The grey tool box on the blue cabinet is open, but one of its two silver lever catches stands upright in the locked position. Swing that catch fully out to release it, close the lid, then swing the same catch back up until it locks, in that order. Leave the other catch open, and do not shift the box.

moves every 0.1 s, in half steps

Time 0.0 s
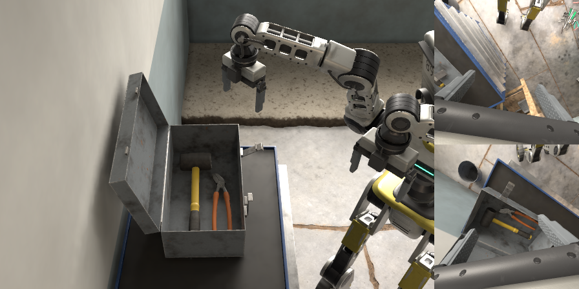C546 R516710496500600500570500429110e584672480 L590710423500600500570500429110e658673405

R500500500500500500489 L500500500500500500489
R486498501502496504500 L488506505498504504500
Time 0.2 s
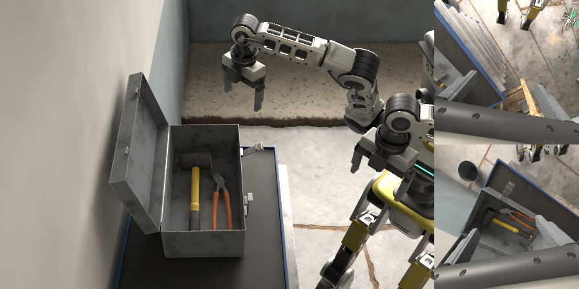C546 R516710496499600500571501429099e584672480 L590710423499600500570500429099e658673405

R462496501505490512487 L465514512495512512484
R432494503508480523500 L440526520490520523500
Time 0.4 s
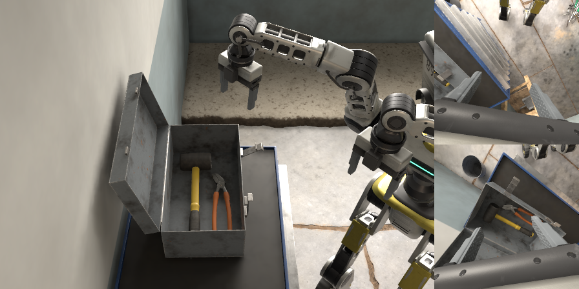C546 R510709497494600502574506433088e583673481 L585712425494600498566502425088e657673405

R407490506512472531490 L420536529486528531490
R397486507514468535500 L409542534483532537500e477504518
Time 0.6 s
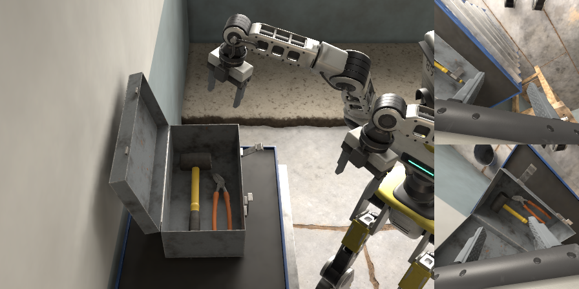C546 R500708497481598506579519442078e579674481 L576716428481598493557505418078e654674406

R395486507515466539489 L405546538483534539489e479504519
R397484505515466541500 L407546538483534539500e477506514
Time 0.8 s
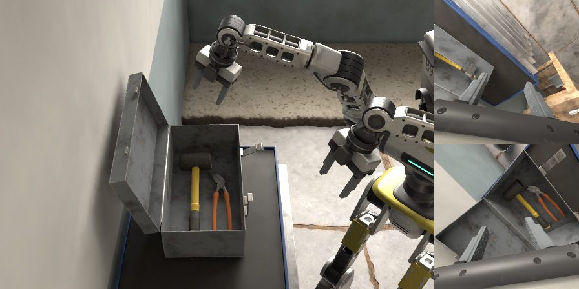C546 R489706498467594508582533454067e576675482 L566721432467594491545507411067e652674408

R402484501515466541489 L407548538483534541489e471510512
R402486501515464539500 L405552540483534541500e469514514
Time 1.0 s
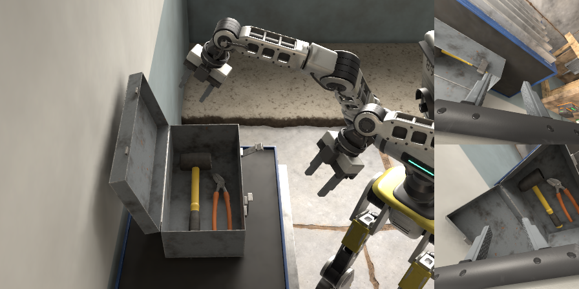C546 R479705498453588508582547466056e574675483 L556726436452587490533507406056e649675410

R400486503515464539500 L405554540485534539500e463518519
R426490503512474531500 L430540529488526527500e466522504
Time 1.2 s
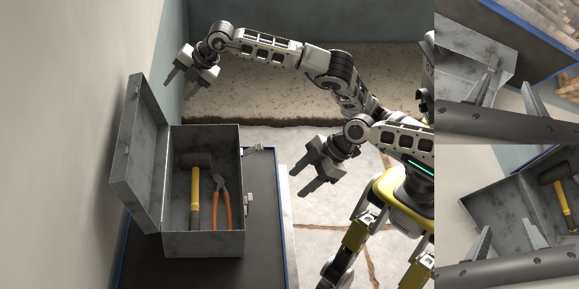C546 R468704499441580506578559479056e571676485 L547732440440580492520505402056e644677412

R466494500 L469520512e472530474
L494504502500502504500e477536454
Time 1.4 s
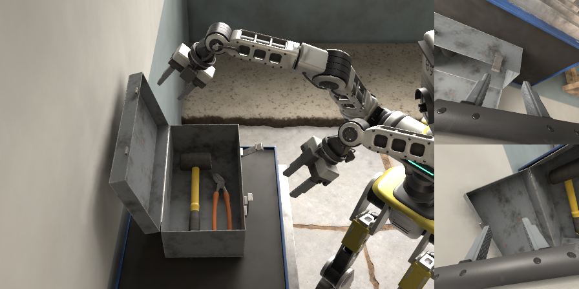C546 R466703498438578505576562482056e570677486 L545733441438578492518504402056e641680410

R502498498500500502500 Le477542450
Le475548452
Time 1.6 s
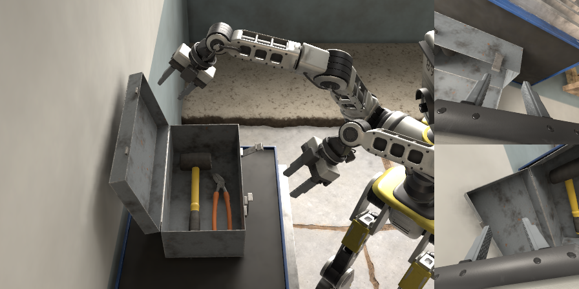C546 R466703498437578505576562482056e570676486 L545733441438578493518505402056e639685405

Le473554458
Le473556462
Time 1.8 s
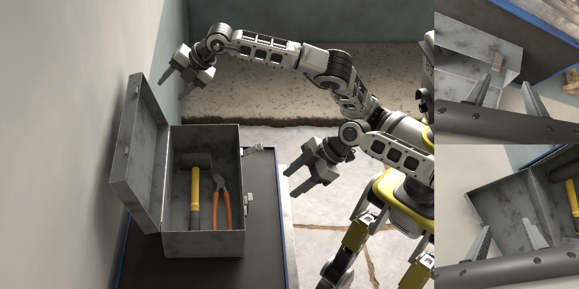C546 R466703498437578505576562482056e570676486 L545733441438578493518505402056e636690400

Le470560468
R494500502500498502490 L496504502500502502489e470562476
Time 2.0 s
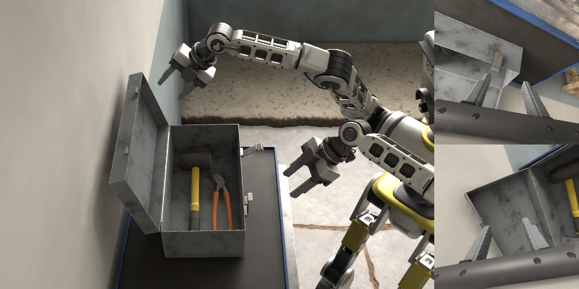C546 R466703498437578505576563482053e570676486 L545733441438578493518505402056e632697396

R460498501505486514500 L465524512495510512500e466558492
R420498500512474529500 L430546521491518521500
